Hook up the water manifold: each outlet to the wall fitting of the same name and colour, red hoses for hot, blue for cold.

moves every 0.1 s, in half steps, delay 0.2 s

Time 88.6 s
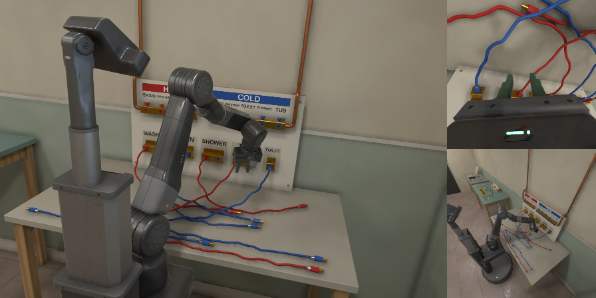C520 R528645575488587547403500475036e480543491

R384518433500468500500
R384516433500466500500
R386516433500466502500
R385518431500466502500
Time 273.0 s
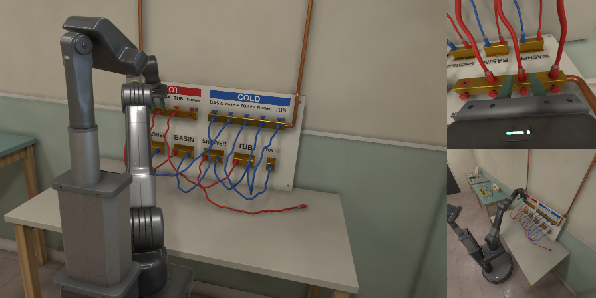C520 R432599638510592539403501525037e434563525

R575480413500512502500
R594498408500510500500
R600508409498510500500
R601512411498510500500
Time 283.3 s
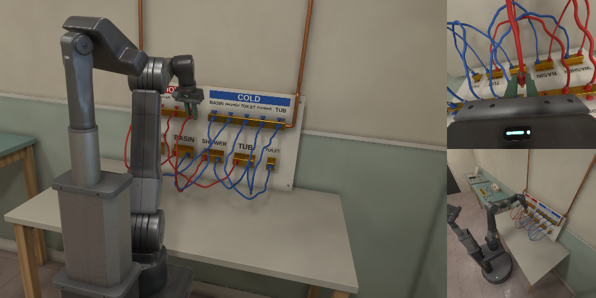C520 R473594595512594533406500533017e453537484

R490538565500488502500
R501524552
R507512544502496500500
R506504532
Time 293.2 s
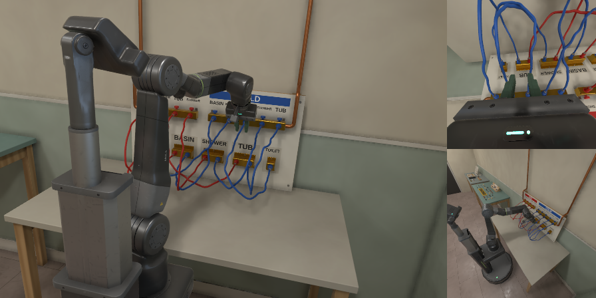C520 R527599571511584553402499522026e462534467

R510556537
R510552535
R510550533
R510550533
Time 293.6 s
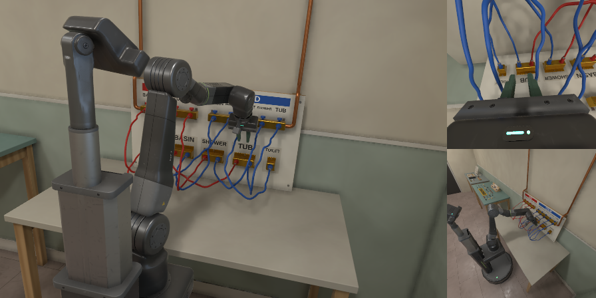C520 R530612579511584553402499522026e467537477

R510548531
R510546529
R510544529
R510542529
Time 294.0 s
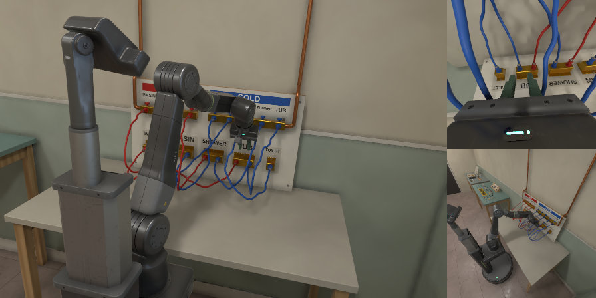C520 R533624587511584553402499522026e472540487

R510542527
R510542527
R512542527
R512544529
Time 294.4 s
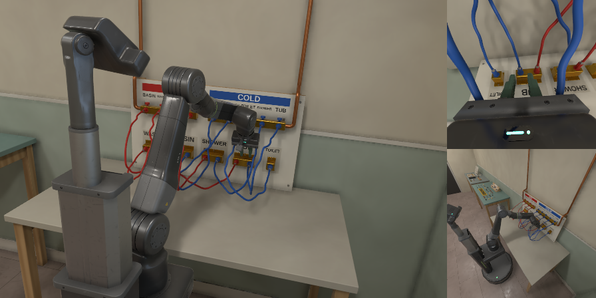C520 R536634594511584553402499522026e476544495

R512544529
R510544527
R507534522
R505524514
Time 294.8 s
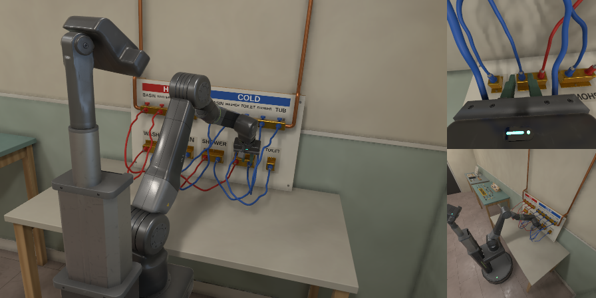C520 R538643600512584553402500522026e480549503

R503514508
hold
hold
hold
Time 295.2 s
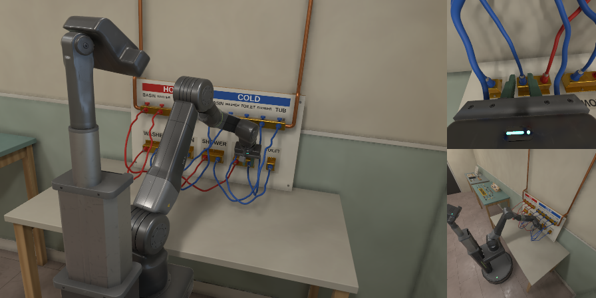C520 R540648603512584554402500522026e482553508

hold
hold
R498506504
R499512508
R501520512
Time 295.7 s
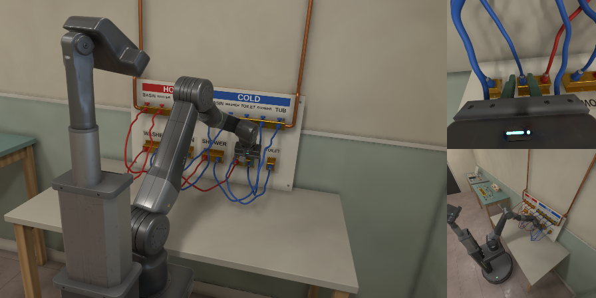C520 R540648603512584554402500522026e482553508

R501522512
R501520512
R501514510498502498484
R500510506
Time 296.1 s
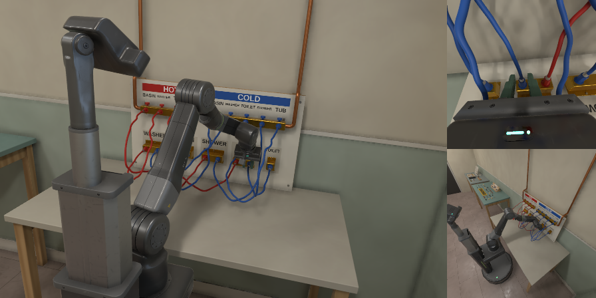C520 R540652606512584554402499522026e483555511

R498504502500500500500
R500498498
hold
hold
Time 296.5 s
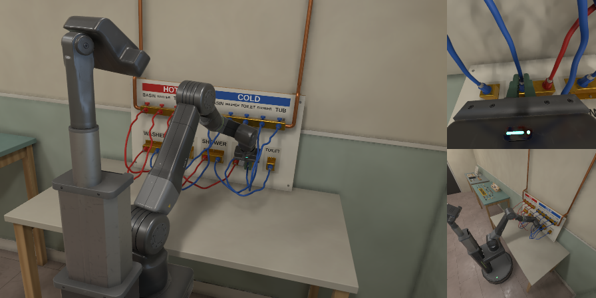C520 R540654607512584553403500522010e484556513

hold
hold
hold
hold
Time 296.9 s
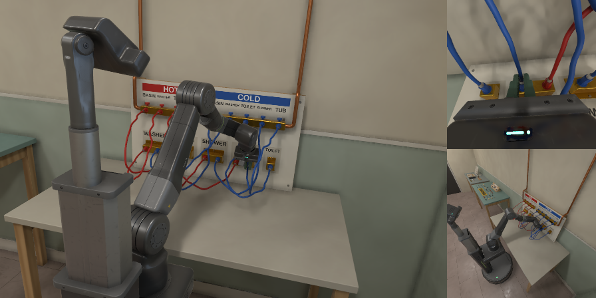C520 R540654607512584553402500522010e484556513

hold
hold
R500498502
R501498508
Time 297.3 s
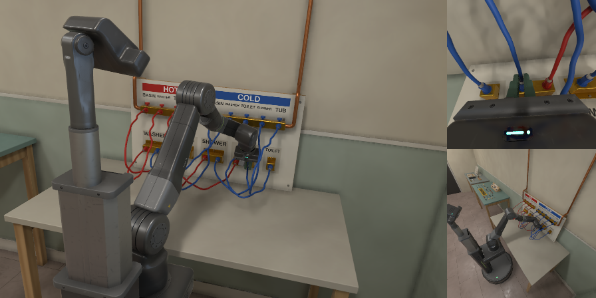C520 R540654607512584553402500522010e484556513

R501500510
R501500510
R501500512
R503500514
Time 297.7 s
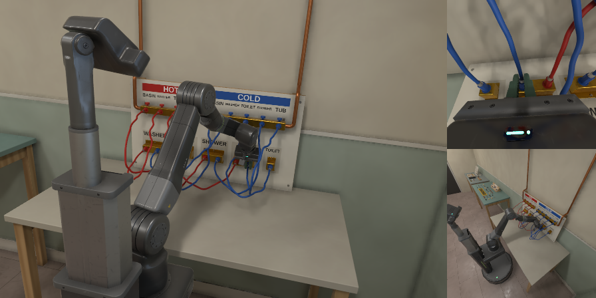C520 R541653608512584553403500522011e484557514

R503500516
R503500520
R504500524
R506500528
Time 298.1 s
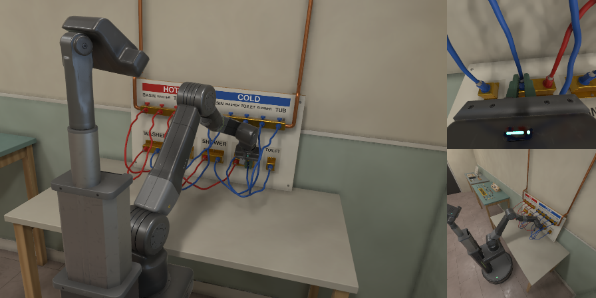C520 R541653609512584552402500522011e485558515

R506500532
R506500538
R500504504500500500500
hold
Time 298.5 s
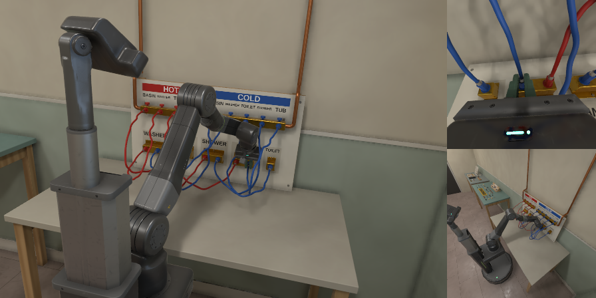C520 R541653609511585551402499522011e485559516

hold
hold
hold
hold
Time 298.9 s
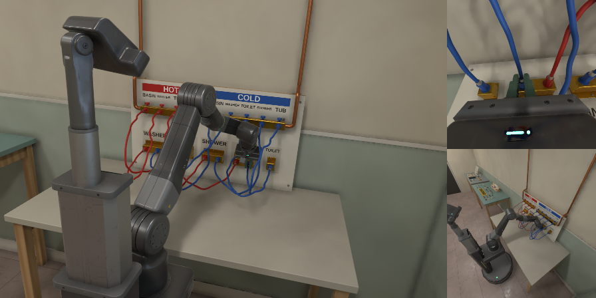C520 R541653609511586551402499522011e485558515

hold
R498498500500500500513
R497496492
R497494490
R497492490
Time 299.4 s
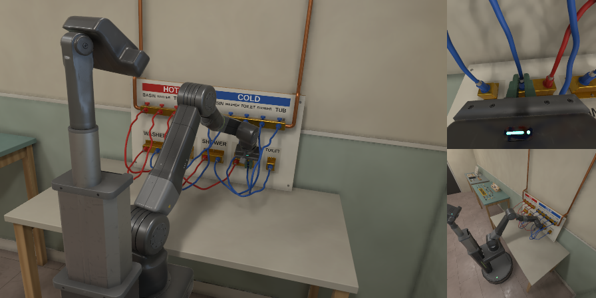C520 R541653609511585551402499522011e485558515

R497488490
R495486486502502498500
R493478478504502498500
R490470473
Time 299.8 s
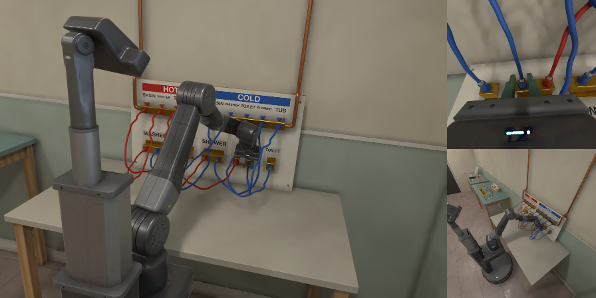C520 R540652608511585551402499521024e484557513

R488464471502500500500
R484460471502500500500
R480456469
R478452467
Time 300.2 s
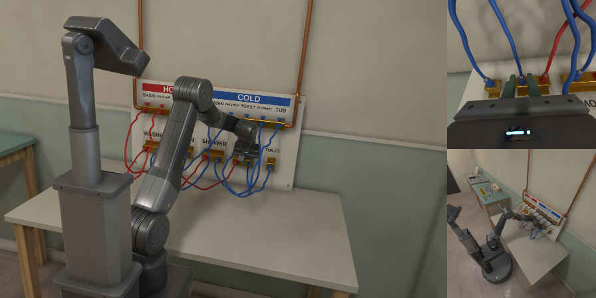C520 R539647603512584553402500522024e481552507

R476450467
R476450467
R476450467
R476448469
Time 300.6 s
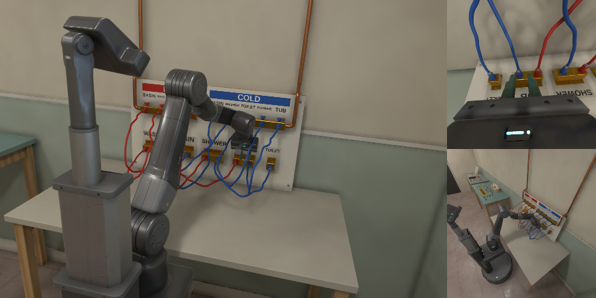C520 R534637596512584553403500522024e477546498

R476448467
R480448467
R482446467
R484446467500500498503
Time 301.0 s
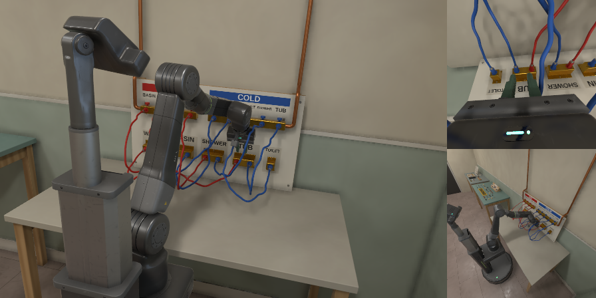C520 R530626589512584553402500522024e471541489

R484444465
R486444465
R486440463
R485434459
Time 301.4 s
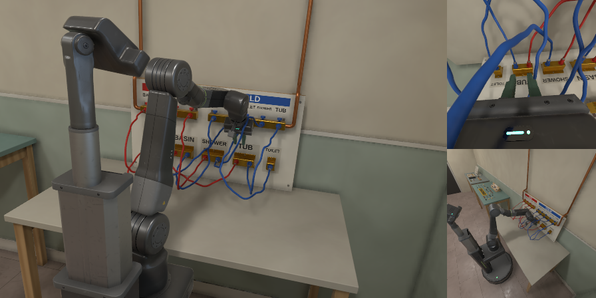C520 R526614582512584553402500522024e467537479

R483422451
R480404439508504496508
R479388427
R493490486502500498500 B500500500
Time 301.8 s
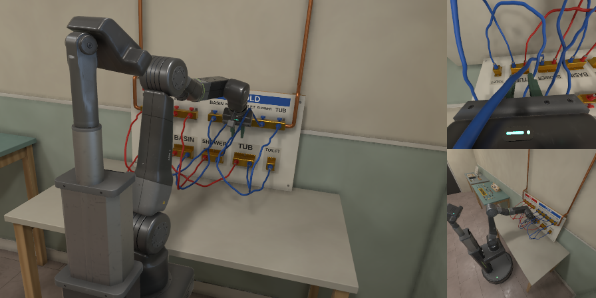C520 R523606577507587549402497519027e464535473

hold
hold
hold
hold
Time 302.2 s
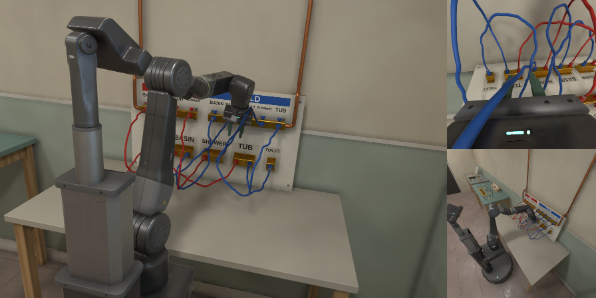C520 R521606576497590543401490513035e466536476

R503478490
R503480492
R503480492
R503482492
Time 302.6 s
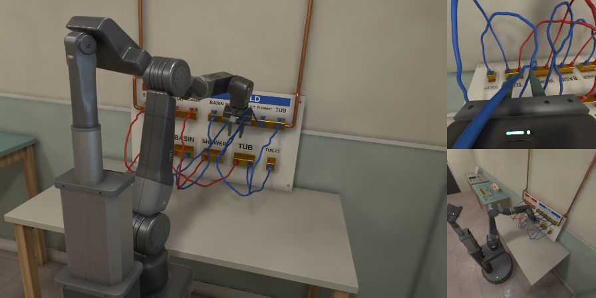C520 R521606577498590544401491514035e466536476

R504484494509508489500
hold
R504484494
R504484494
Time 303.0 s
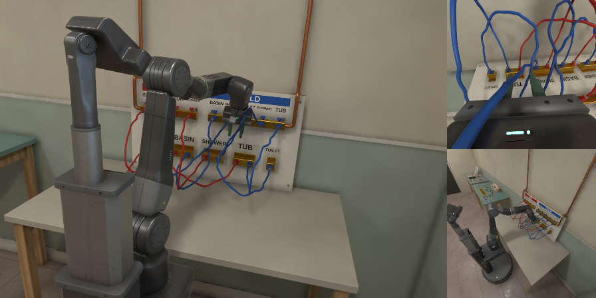C520 R521606577499589545401492514035e466536477

R504486496
hold
R502494498
R500508504
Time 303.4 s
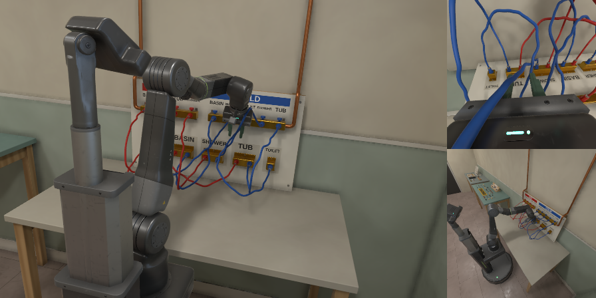C520 R521607578500589546401492515035e466536477

R499520512506504496500
R493528516506500500500
R485528519506496508500
R475520516505492516500
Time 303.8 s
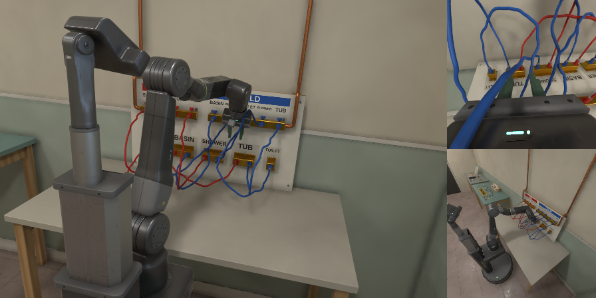C520 R521609579501588547402493516035e466537478

R469506510505490522500
R464490502506486528500
R462478494506484530500
R459472493506484532500
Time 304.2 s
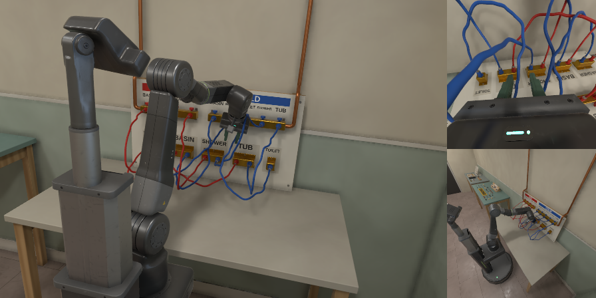C520 R516614583489586550402482511035e468538481

R461468490506482534500
R463468490506482534500
R465466488506482534500
R467462486506482534500
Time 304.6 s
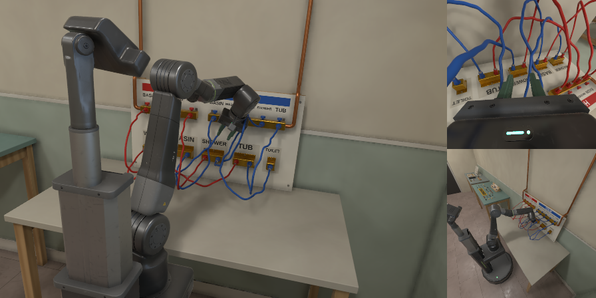C520 R508608582464578552409459498035e471538481

R469462486504482532500
R473462486504484530500
R477464483506484530500
R483464483506486528500
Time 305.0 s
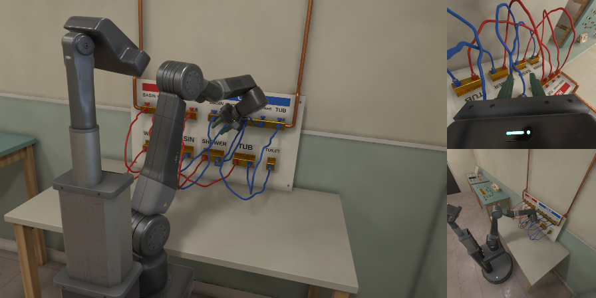C520 R501601579440564549422439485035e475539483

R485470485504488524500
R489476489503490518500
R492482493503492512500
R494490494503496508500
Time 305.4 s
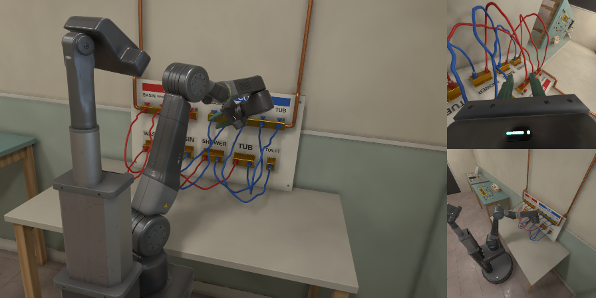C520 R497594576424548544438425475035e479541484

hold
hold
hold
hold
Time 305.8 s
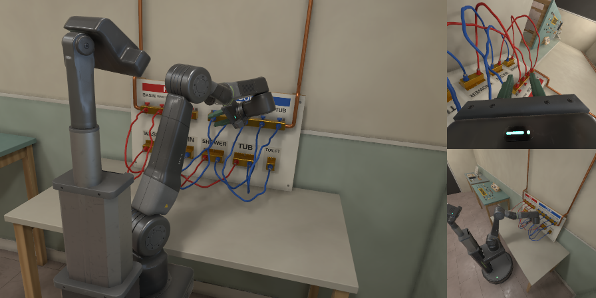C520 R496592575420542542444422472035e480541485

R498498498
hold
R498496496
hold
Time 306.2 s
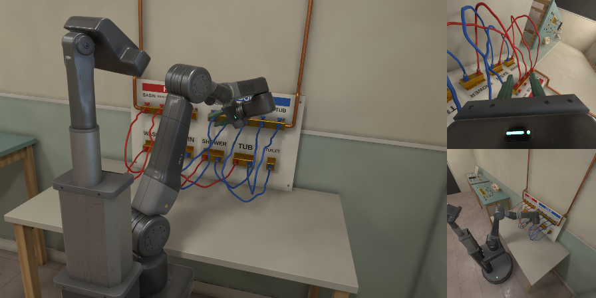C520 R496592575420542542444422472035e480541485

hold
hold
hold
hold
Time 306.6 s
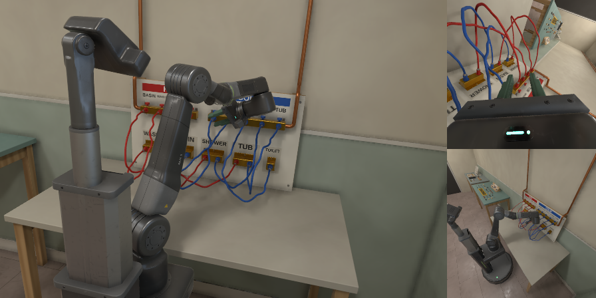C520 R496591575420542542444422472035e480541485

hold
R496492494
R495482488
R493466478
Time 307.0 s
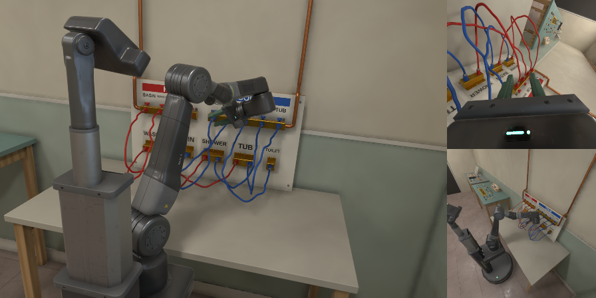C520 R496591575420542542444422472035e480541485

R492450468
R489438461
R489432457502502496510
R493438456505510488500
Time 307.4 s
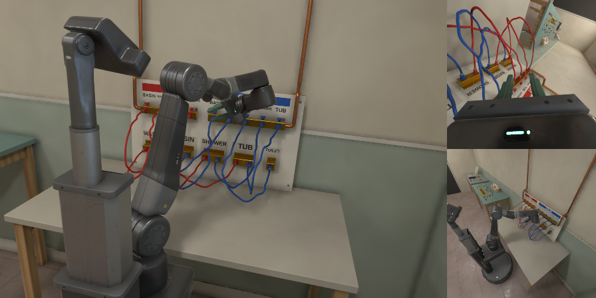C520 R495583570420542542444422472035e477539481

R501448458509518477524
R508466463510524467500
R512482471511530459538
R514488475509534453500
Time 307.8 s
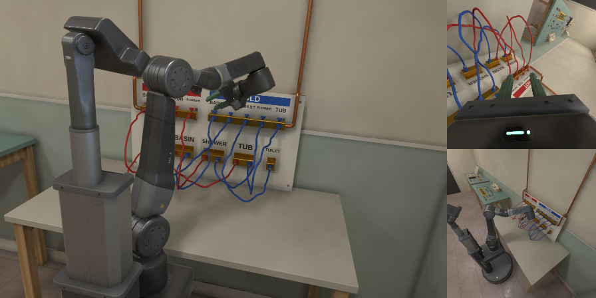C520 R495571561430550551432431475048e469535469

R514488475505534452515
R516490475501534452500
R516490475499536452512
R514490475497534456500
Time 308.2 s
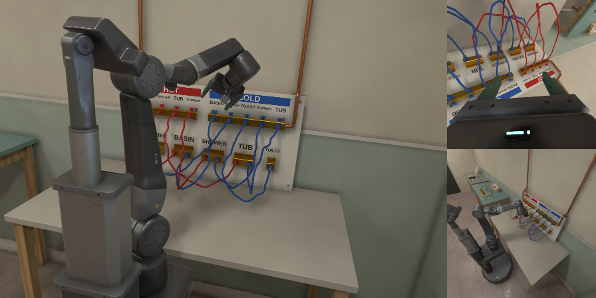C520 R498568555465565568409460491090e453533452

R513490479496528462506
R513492485494522470500
R509494489495518478503
R506496494497512484500
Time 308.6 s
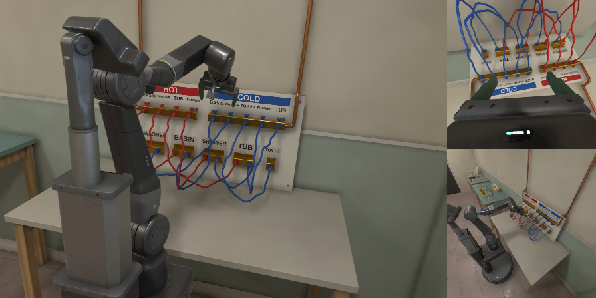C520 R502566550502571570402489514108e445534437

R504498498499506490500
R502500498
hold
hold
